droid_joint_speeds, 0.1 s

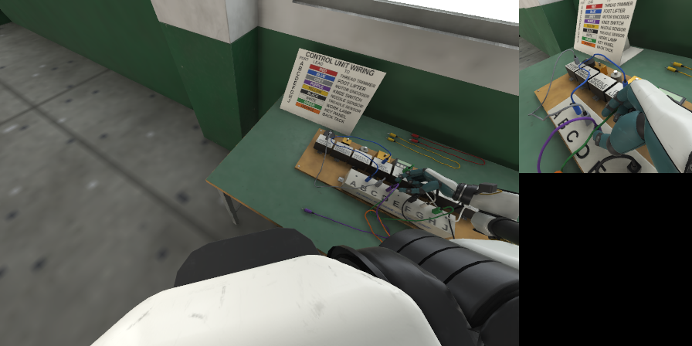R joints -50 73 54 9 64 106, 245 -601 115, 22 70 -68, 97 -25 6, 14, tips 15 27 124, 15 67 125, 6 43 75, -10 40 66, -21 39 59. Torso joints 362. Base. Head -12 57. Camera 70 -22 688, 50 -11 -86, -21 -98 0

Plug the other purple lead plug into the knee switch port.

[0.00, 0.00, 0.00, 0.00, 0.00, 0.00, 0.86, 0.000, 0.000, 0.000, 0.000, 0.000, 0.000, 0.000, 0.000, 0.000, 0.000, 0.000, 0.000, 0.000, 0.000, 0.000, 0.000, 0.000, 0.000, 0.00, 0.00, 0.00]
